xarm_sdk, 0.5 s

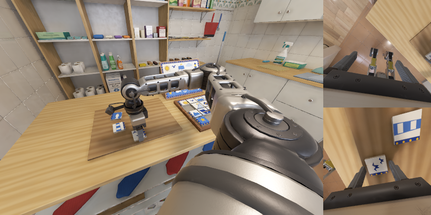R 372 -259 27, 0 0 -100, 89 -45 0, 66. L 377 145 246, 0 0 -100, 0 -100 0, 110. Base. Head -52 36. Camera 94 -69 390, 50 -64 -58, -78 -62 0
right.set_servo_cartesian([372.5, -258.9, 27.0, -179.8, -0.1, 63.2])
right.set_gripper_position(509)
left.set_servo_cartesian([376.6, 144.8, 246.1, 180.0, -0.1, 0.0])
left.set_gripper_position(850)
base.move(0.0, 0.0, 0.0)
head.move(-51.7, 35.6)

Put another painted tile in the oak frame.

right.set_servo_cartesian([372.3, -258.8, 29.2, -179.8, -0.1, 63.2])
right.set_gripper_position(347)
